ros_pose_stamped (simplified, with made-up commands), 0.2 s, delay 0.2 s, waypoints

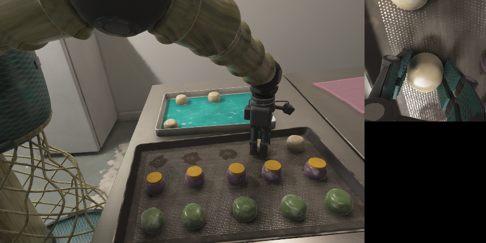R 796 -362 28, 0 0 -100, -68 -73 0, 52. Base. Camera 408 -894 496, 23 84 -49, 94 -32 -11
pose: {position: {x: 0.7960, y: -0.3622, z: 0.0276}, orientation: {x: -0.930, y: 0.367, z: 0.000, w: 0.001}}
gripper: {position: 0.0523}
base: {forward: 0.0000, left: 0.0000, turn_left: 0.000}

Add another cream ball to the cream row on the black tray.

pose: {position: {x: 0.7960, y: -0.3620, z: 0.0292}, orientation: {x: -0.929, y: 0.369, z: -0.001, w: 0.002}}
gripper: {position: 0.0635}
